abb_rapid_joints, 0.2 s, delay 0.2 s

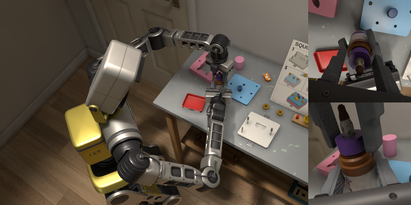R joints 49 19 -71 83 -107 5 -22, 541 116 106, 50 86 -10, 87 -50 0, 43. L joints 85 20 -75 71 -99 101 77, 534 103 155, 0 0 -100, 46 -89 0, 44. Torso joints 376. Base. Camera 100 -748 1409, 8 56 -82, 92 -35 -15
T_ROB_R: MoveAbsJ [49.4,18.6,-71.0,83.0,-107.0,4.6,-21.6], vmax, fine, tool0;
T_ROB_R: g_MoveTo 43.1;
T_ROB_L: MoveAbsJ [85.3,20.1,-75.1,71.3,-98.7,101.1,77.1], vmax, fine, tool0;
T_ROB_L: g_MoveTo 43.6;
Set_torso [376.0];
Set_base [0.0,0.0,0.0];

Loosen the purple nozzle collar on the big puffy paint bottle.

T_ROB_R: MoveAbsJ [49.3,18.6,-70.9,83.1,-107.1,4.7,-21.5], vmax, fine, tool0;
T_ROB_R: g_MoveTo 31.7;
T_ROB_L: MoveAbsJ [86.4,20.4,-77.1,71.4,-97.0,99.9,25.5], vmax, fine, tool0;
Set_base [-0.1,0.0,0.0];
